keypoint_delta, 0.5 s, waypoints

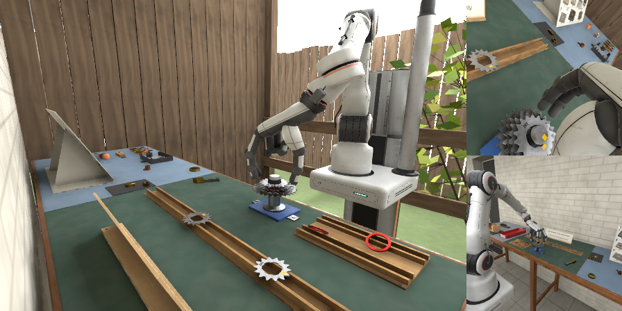R 104 200 649, -2 100 1, -85 -3 52, 82, tips 21 14 176, 34 118 178, 9 118 178, -14 56 91, -30 54 82. Base. Camera 302, 0 22 98, 100 2 0

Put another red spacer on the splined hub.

R500493500504501498496500502t500500500i500500500m500500500r500501503l500501503 B500500500
